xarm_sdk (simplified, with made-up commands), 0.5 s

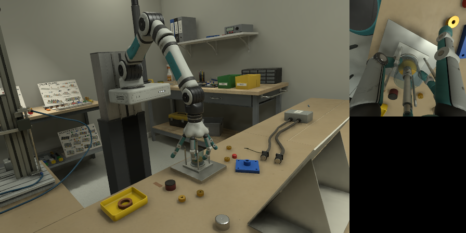R 611 -115 68, 0 0 -100, 85 -53 0, 50, tips 0 -33 146, 98 -32 141, 20 26 147, -19 28 146, -98 -32 141. Camera 1165 -801 465, -68 70 -25, 73 68 -8
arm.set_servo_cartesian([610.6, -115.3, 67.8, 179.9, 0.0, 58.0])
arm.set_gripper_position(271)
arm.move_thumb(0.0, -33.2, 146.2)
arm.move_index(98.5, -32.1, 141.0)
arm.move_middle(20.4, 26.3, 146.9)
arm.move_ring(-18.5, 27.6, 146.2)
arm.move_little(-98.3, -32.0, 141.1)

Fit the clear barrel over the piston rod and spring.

arm.set_servo_cartesian([610.1, -114.6, 63.5, 179.9, -0.1, 58.0])
arm.set_gripper_position(199)
arm.move_thumb(0.0, -34.2, 146.2)
arm.move_index(100.2, -32.6, 140.4)
arm.move_middle(20.6, 26.6, 146.6)
arm.move_ring(-18.2, 27.4, 146.2)
arm.move_little(-100.0, -32.5, 140.6)
